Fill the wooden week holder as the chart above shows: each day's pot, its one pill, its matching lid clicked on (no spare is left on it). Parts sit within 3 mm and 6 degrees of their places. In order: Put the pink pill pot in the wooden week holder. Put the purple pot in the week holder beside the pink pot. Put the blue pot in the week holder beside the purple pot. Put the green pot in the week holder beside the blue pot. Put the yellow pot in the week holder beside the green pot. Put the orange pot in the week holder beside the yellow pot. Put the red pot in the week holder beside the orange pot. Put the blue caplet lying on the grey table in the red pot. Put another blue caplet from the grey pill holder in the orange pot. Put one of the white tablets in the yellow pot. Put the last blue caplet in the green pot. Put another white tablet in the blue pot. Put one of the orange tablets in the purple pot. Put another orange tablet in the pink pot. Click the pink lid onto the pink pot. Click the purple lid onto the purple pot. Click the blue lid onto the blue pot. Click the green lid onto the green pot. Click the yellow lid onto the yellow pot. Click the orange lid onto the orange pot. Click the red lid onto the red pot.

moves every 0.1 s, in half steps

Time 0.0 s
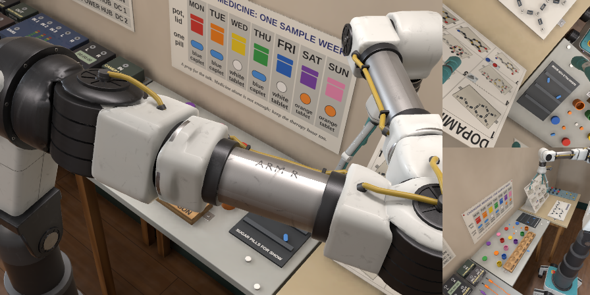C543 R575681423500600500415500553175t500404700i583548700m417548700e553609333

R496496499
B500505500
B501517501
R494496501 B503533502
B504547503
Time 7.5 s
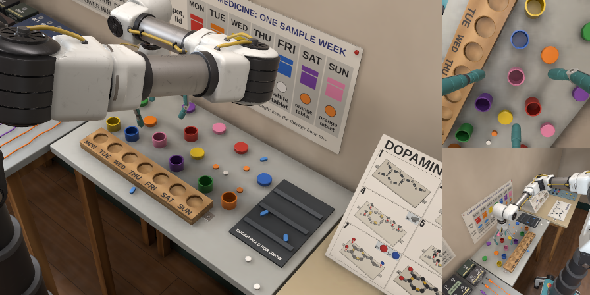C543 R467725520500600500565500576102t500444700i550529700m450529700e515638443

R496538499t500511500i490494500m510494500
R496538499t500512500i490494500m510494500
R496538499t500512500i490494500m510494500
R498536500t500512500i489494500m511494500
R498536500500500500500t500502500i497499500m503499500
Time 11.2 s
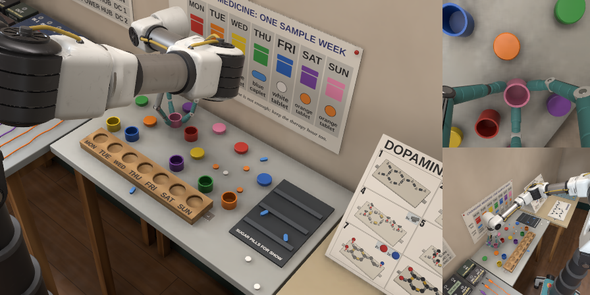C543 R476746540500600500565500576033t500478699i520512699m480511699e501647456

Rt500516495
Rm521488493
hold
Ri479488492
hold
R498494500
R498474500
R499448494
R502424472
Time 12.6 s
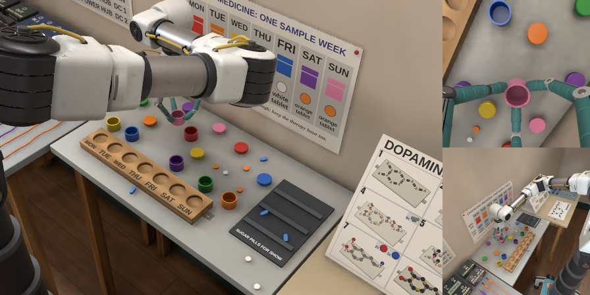C543 R479732524500600501565499576032t500479698i520511699m480511699e515640441

R525496354
R525496354
R525498356
R525498356e542478370
R525498356i478489493e537474367
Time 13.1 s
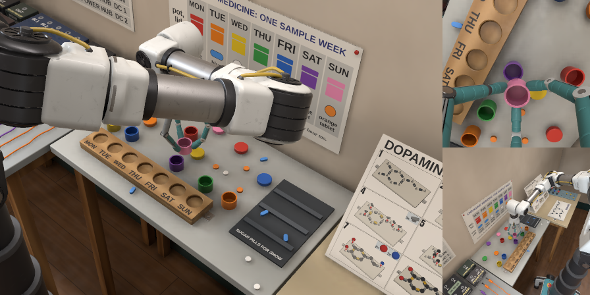C543 R485732496500600500565500576032t500479698i520511699m480511699e526638416

R527498354e529470363
R525504354e522470362
R524512362
R517528393
R510542429
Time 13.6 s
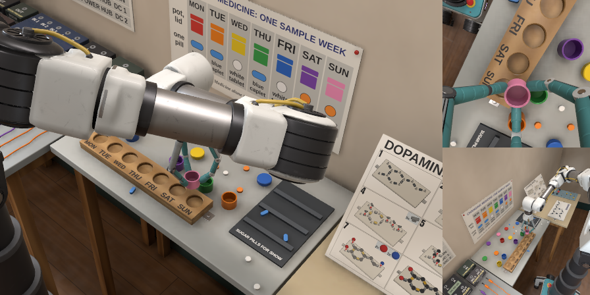C543 R490734469500600500565500576032t500479698i520512699m480512699e530633391

R505538464
hold
hold
hold
Rt500514496i477489491m522489492
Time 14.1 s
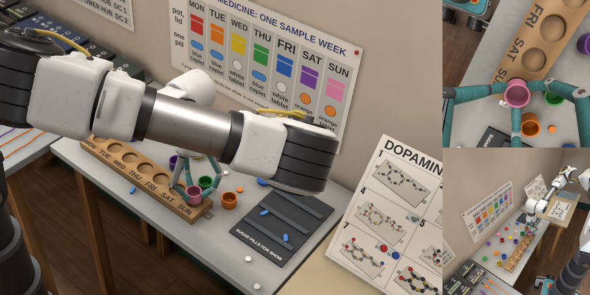C543 R491739464500600500565500576032t500479698i520512699m480512699e530634388

hold
hold
Ri478489492
hold
R498498502
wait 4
R498506498
R499514496
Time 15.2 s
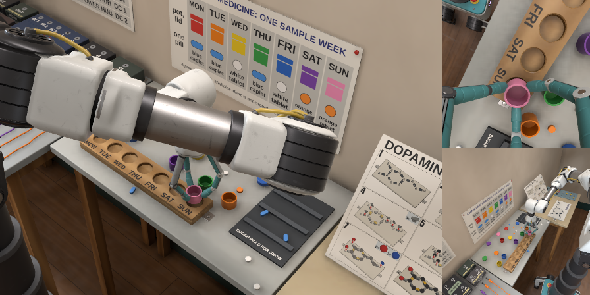C543 R491739464500600500565500576032t500479698i520512699m480512699e530634388

R499522496
R498522498
R498516500
R498508500502500498500
hold
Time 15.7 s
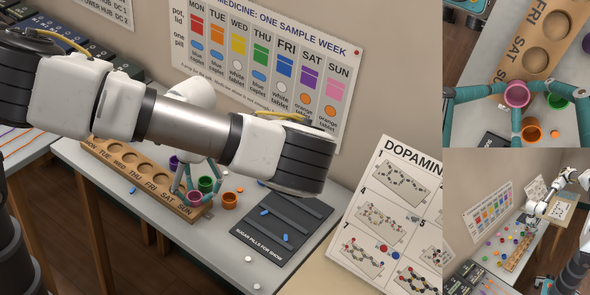C543 R491743464500600500565500576032t500479698i520512699m480512699e529636389

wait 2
Rm523490492
Rt500510497i483492494m517493494
Rt500503499i494497498m506497498
Rt500499500i501500500m499500500
Rt500499500i501501500m499500500
Rt500498500i501501500m499501500
Rt500498500i501501500m498501500
Rt500494500i505503500m495503500
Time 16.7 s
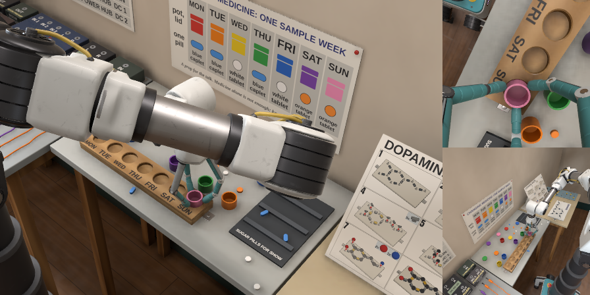C543 R491743464500600501565499576037t500476699i522513699m478513699e529636388

Rt500490500i507504500m493504500
Rt500491500
Rt500495501i504502500
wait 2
R498496500
R498494500
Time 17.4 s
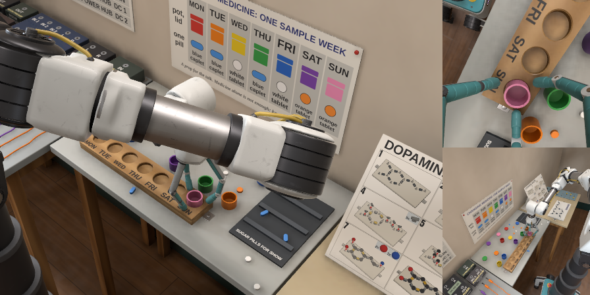C543 R491743464500600501565499576056t500466700i530517699m471517699e529636388

R498490500
R496470501500498500500
R495448507500496500500
R487436526500484500500
R478440549498470500500
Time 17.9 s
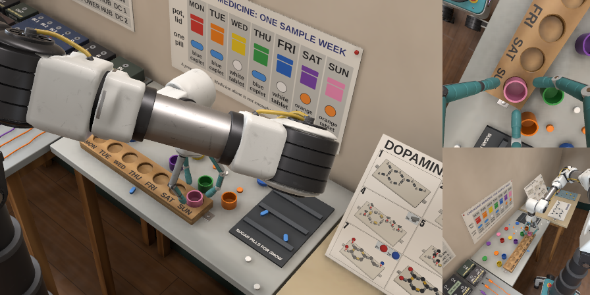C543 R491737465500600501563499577056t500466700i530517699m471517699e530634388

R472456570498458500500e505492568
R467474581498452500500
R467486583500450500500
R465494583500450500500
R465496583500450500500
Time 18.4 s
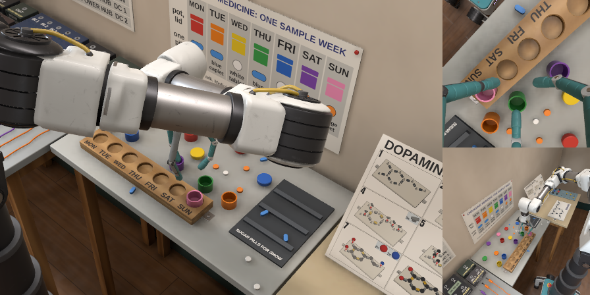C543 R486732480500600500537500593056t500466700i530517699m471517699e529634404

R467502583500450500500
R467510585500450500500
R468524579500452500500
R474542560502462500500
R482554537e482520537
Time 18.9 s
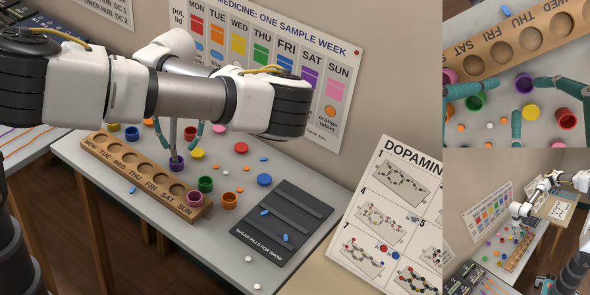C543 R480735496500600500506500600056t500466700i530517699m471517699e525637420

R491546516502488498500e488516518
R495528505
hold
R496502499500500500500
hold
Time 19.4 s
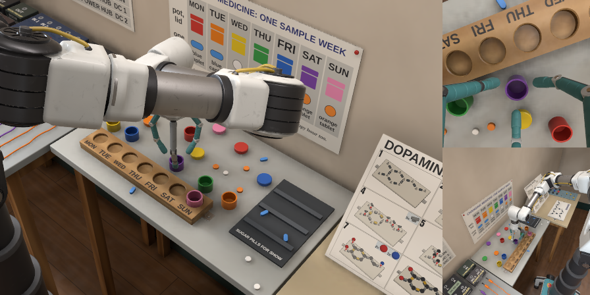C543 R479741498500600500500500600056t500466700i530517699m471517699e524639423

R498498500
hold
R498500500t500503500i498499500m502499500
R498516500t500509500i493496500m507496500
R498534500t500512500i490494500m510494500
R498534500t500511500i490494500m510494500
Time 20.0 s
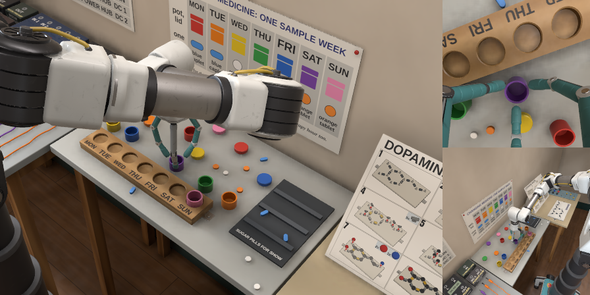C543 R479744498500600500501500600037t500476700i522513699m478512699e523640423

R498522502t500505500i496498500m503498500
Rt500503499i497498499m502499499
Rt500509497i490494497m510494497
Rt500515495i482489493m519489493
Rt500517494i479488492m522487492
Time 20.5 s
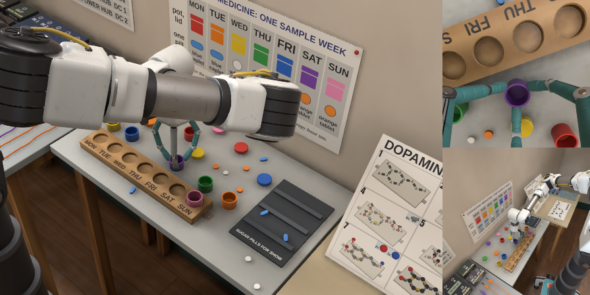C543 R479746498500600500501500600033t500479699i520512699m480512699e522642424

Rt500516495i480488493
hold
hold
R498476498
R497454495
R500426478500492500500
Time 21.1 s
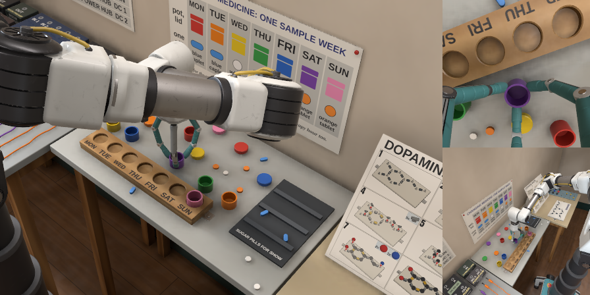C543 R479743498500600500501500600032t500479699i520512699m480512699e523641423

R501414453500484500500
R504428419500472500500
R505456393500464500500e533460409
R507492383498462500500
R506522389498464500500
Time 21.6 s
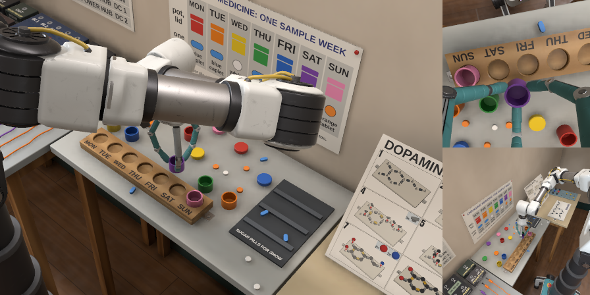C543 R481733481500600501481499598032t500479699i520512699m480512699e529634410

R504538419498472500500
R499546453
R498544479
R497540493
R496528497t500514496i480489493m520486492
